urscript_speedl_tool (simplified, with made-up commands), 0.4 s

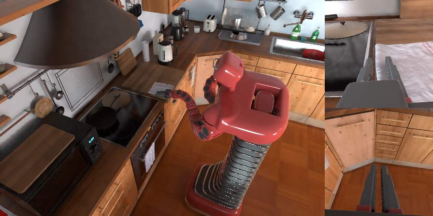R 604 1159 1715, 30 59 75, 93 0 -37, 8. L -83 1259 1503, -86 27 42, 42 -7 90, 25. Camera 2206, -2 69 72, 100 3 0

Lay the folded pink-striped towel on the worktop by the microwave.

right: speedl(in_tool([0.000, 0.000, 0.000, 0.00, 0.00, 0.00]), a=5)
right: rq_move(227)
left: speedl(in_tool([-0.002, 0.000, 0.001, 0.00, 0.00, 0.00]), a=5)
left: rq_move(175)
